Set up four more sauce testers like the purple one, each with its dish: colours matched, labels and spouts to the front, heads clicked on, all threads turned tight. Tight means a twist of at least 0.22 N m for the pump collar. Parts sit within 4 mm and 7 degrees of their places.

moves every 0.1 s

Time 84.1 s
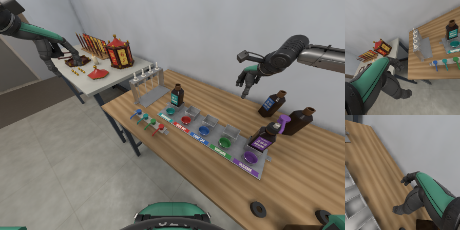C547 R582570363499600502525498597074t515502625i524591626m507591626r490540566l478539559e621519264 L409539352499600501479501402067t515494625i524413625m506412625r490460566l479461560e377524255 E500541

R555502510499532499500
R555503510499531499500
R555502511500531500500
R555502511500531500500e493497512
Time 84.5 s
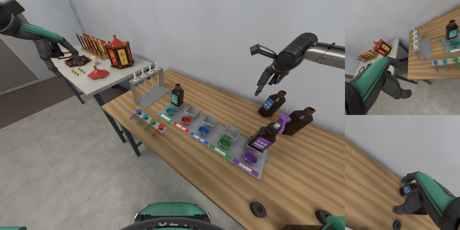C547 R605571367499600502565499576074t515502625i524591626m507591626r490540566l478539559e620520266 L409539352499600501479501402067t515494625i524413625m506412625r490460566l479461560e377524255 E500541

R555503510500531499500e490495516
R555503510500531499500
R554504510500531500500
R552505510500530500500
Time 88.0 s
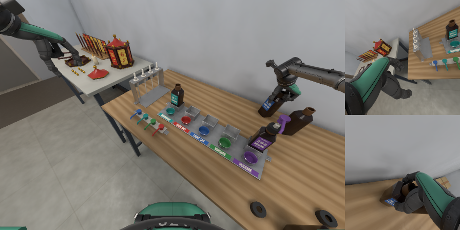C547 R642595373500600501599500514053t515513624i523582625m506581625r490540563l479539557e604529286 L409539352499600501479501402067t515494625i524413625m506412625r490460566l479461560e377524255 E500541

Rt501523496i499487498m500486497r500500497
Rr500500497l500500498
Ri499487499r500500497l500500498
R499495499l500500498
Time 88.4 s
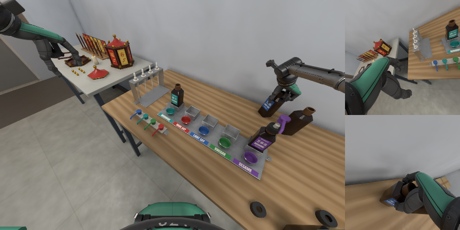C547 R642595373500600501599500514053t515513624i523581625m506580625r490540560l479540554e604529286 L409539352499600501479501402067t515494625i524413625m506412625r490460566l479461560e377524255 E500541

R499488499r500501497l500501498
R495478499500499500500
R487468497500497500500
R475464494500494500500t502524496r499501499l500501499
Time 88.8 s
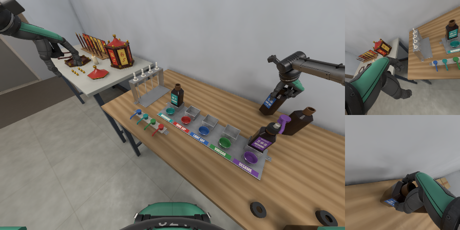C547 R639588372500600500599500515053t515513624i523581625m506580625r490541557l479540552e607526283 L409539352499600501479501402067t515494625i524413625m506412625r490460566l479461560e377524254 E500541

R463467491500491500500
R454475489500489500500
R450482488500488500500m500487498r500501499e512488484
R448486487500488500500e508489489
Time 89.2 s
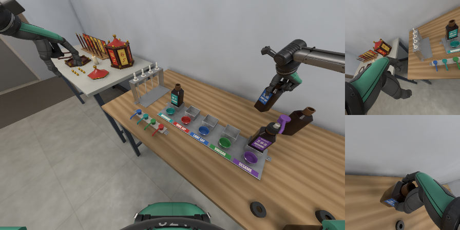C547 R623578368501600501596499529053t515513624i523580625m506580625r490542556l478541551e613520276 L409539352499600501479501402067t515494625i524413625m506412625r490460566l479461560e377524255 E500541

R447489487500487500500e505492493
R447491487499487501500e503494495
R446493487499487501500
R446495487499487501500
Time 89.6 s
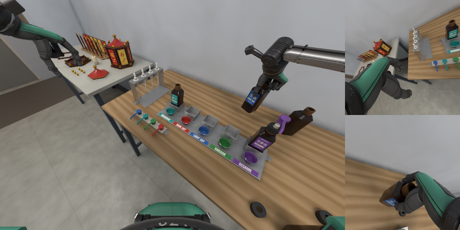C547 R601575363501600501589499546053t515513624i523580626m507580626r490542556l478541551e615518274 L409539352499600501479501402067t515494625i524413625m506412625r490460566l479461560e377524255 E500541

R446496487500487500500
R446496487500487500500e495495506
R446497487500487501500e493493508
R447498487499487501500
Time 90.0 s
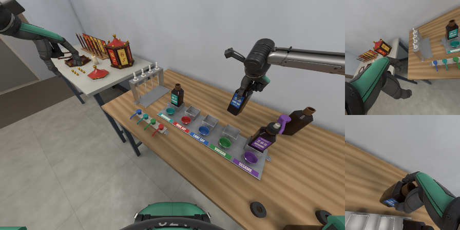C547 R579574358501600501579498561053t515513624i523580626m507580626r490542556l478541551e613516275 L409539352499600501479501402067t515494625i524413625m506412625r490460566l479461560e377524255 E500541

R447501487499487501500
R449504488500488500500
R452508488500489500500e485497515
R462510490500491500500
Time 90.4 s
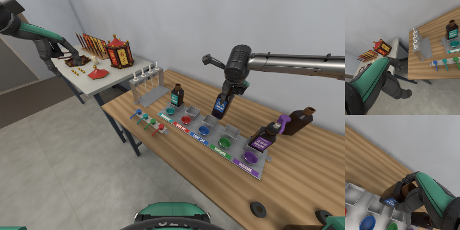C547 R559576353501600501567499574053t515513624i523580626m507580626r490542556l478541551e608516281 L409539352499600501479501402067t515494625i524413625m506412625r490460566l479461560e377524255 E500541

R475512494500494501500
R488511497500497501500
R496505499
hold
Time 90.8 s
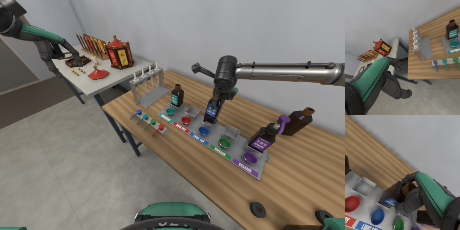C547 R552581352500600501563499578053t515513624i523580626m507580626r490542556l478541551e605517284 L409540352499600501479501402067t515494625i524413625m506412625r490460566l479461560e377524255 E500541

R500499499
hold
hold
hold
R503502498500499500500
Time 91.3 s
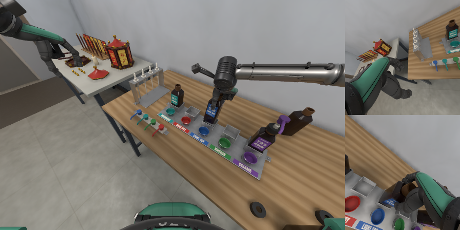C547 R552581352500600501563499578053t515513624i523580626m507580626r490542556l478541551e605517284 L409540352499600501479501402067t515494625i524413625m506412625r490460566l479461560e377524255 E500541

R505507497500498500500
R504510497
R501510499
R500506500
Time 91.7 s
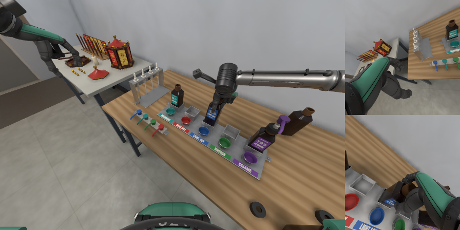C547 R553586351500600501562499579053t515513624i523580626m507580626r490542556l478541551e606519283 L409540352499600501479501402067t515494625i524413625m506412625r490460566l479461560e377524255 E500541

hold
hold
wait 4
Rt500524496i500489499m499487497r500501500
R500497499
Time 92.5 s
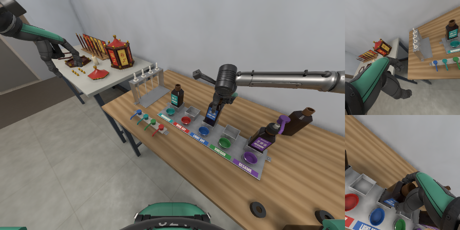C547 R553586351500600501562499579053t515513624i524581626m506580626r490543556l478541551e606519283 L409540352499600501479501402067t515494625i524413625m506412625r490460566l479461560e377524255 E500541

hold
hold
hold
R500506500
R500513499
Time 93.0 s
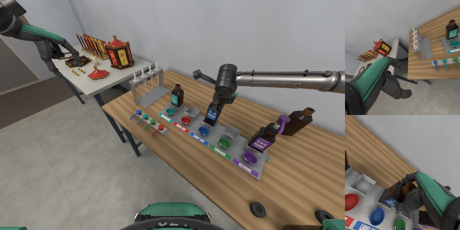C547 R553586351500600501562499579053t514513624i524580626m506580626r490543556l478541551e606519283 L409540352499600501479501402067t515494625i524413625m506412625r490460566l479461560e377524255 E500541

R500517499
R500515500
R500510500
R500503499
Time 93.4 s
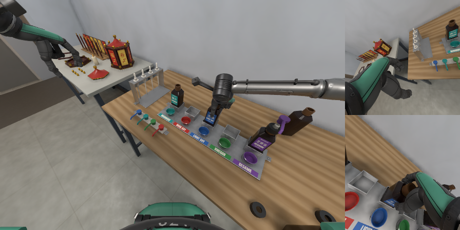C547 R553593351500600501562499579053t514513624i524580626m506580626r490543556l478541551e606522284 L409540352499600501479501402067t515494625i524413625m506412625r490460566l479461560e377524255 E500541

hold
hold
hold
R500500500t501512499i499494500m500493499
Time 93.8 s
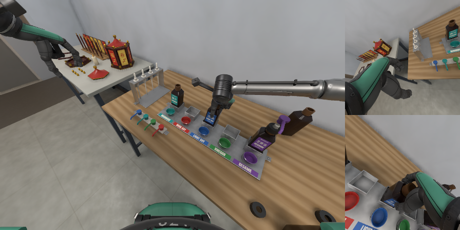C547 R553593351500600501562499579053t514513624i524581626m506580626r490543556l478541551e606522284 L409540352499600501479501402067t515494625i524413625m506412625r490460566l479461560e377524255 E500541

Rt499500500i500499500m500499500
Rt500499500i500501500m500501500
R500499499t500499500i500502500m500502500
Rt500499500i500502500m500502500
Rt500498500i500503500m500503500
Rt500493500i500508500m500508500r500498503l500500502
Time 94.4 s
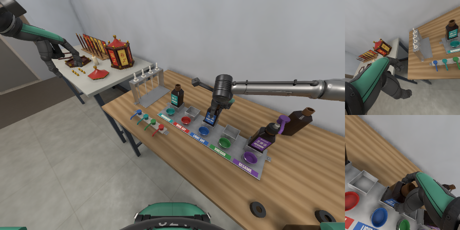C547 R553593351500600501562499579061t514509625i524584626m506584626r490543556l478541551e606522284 L409540352499600501479501402067t515494625i524413625m506412625r490460566l479461560e377524255 E500541

Rt500492500i500508500m500508500r500497504l500499503
Rm500506499r500498507l501498506
hold
R500495500t501500500r500500504l500500503e500496500
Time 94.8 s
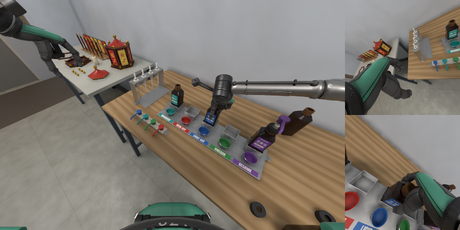C547 R553593351500600501562499579075t514502625i524591626m507592625r490540564l479539557e606522284 L409540352499600501479501402067t515494625i524413625m506412625r490460566l479461560e377524255 E500541

R500487500r500500502l500500502e500491499
R500474500r500500502l500500502
R500460500
R507454499500502500500
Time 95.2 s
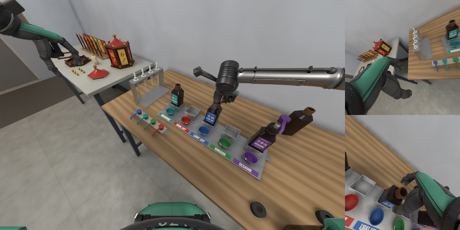C547 R553581351500600501562499579074t515502625i524591626m507592625r490540566l478539559e607518283 L409539352499600501479501402067t515494625i524413625m506412625r490460566l479461560e377524255 E500541

R519455498500506500500
R534464497500511500500e513488482
R545476496499514500500
R552486496499516500500
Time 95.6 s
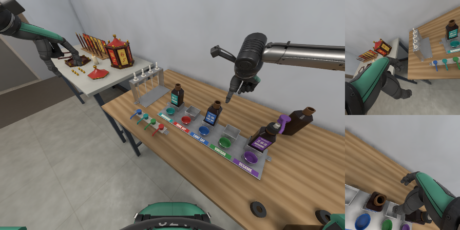C547 R568568349500600501573500568074t515502625i524591626m507592625r490540566l478539559e612513276 L409539352500600501479501402067t515494625i524413625m506412625r490460566l479461560e377524255 E500541

R555493495500517500500
R556497495500517499500
R556499495500517499500e513504480
R555501495500517500500
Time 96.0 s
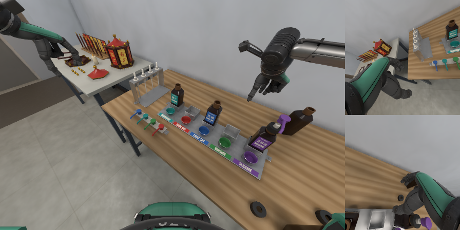C547 R591566347500600501588500548074t515502625i524591626m507592625r490540566l478539559e619516267 L409539351499600501479501402067t515494625i524413625m506412625r490460566l479461560e377523255 E500541

R554503495500518500500
R555504495500518500500
R555504496500517499500
R555504496500517499500e505504490
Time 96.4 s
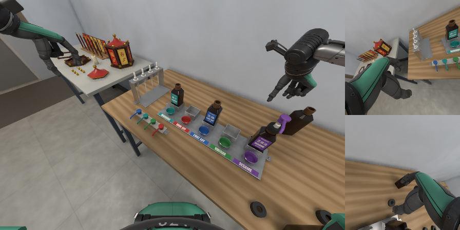C547 R613568346500600501597500525074t515502625i524591626m507592625r490540566l478539559e623519261 L409539351499600501479501402067t515494625i524413625m506412625r490460566l479461560e377524255 E500541

R555505495500517499500e504503492
R555506495500517500500e503502495
R555507495500517500500e501503498
R553507496500517499500e500502501
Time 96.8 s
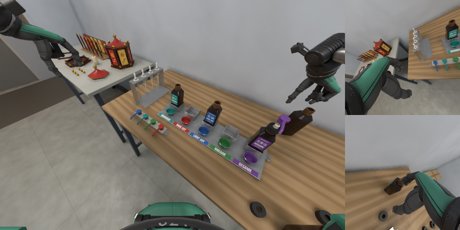C547 R636571344499600501600501501074t515502625i524591626m507592625r490540566l478539559e624520259 L409540352499600501479501402067t515494625i524413625m506412625r490460566l479461560e377524255 E500541

R550508495500516499500e498502504
R542508496500513499500
R529508498500509500500
R516508499500505500500
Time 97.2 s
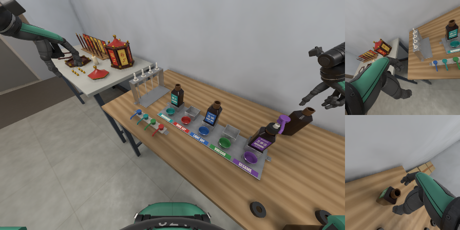C547 R651575343499600500599501484074t515502625i524591626m507592625r490540566l478539559e623521260 L409540352499600501479501402067t515494625i524413625m506412625r490460566l479461560e377524255 E500541

R507504499
R502501500500501499500
hold
hold
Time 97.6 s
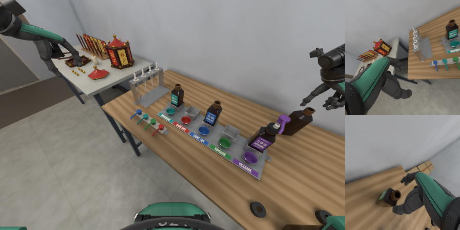C547 R652576342500600500599500483074t515502625i524591626m507592625r490540566l478539559e623522261 L409540352499600501479501402067t515494625i524413625m506412625r490460566l479461560e377524255 E500541

hold
R500506498501500500500
R499514497
R500523498
R500528499
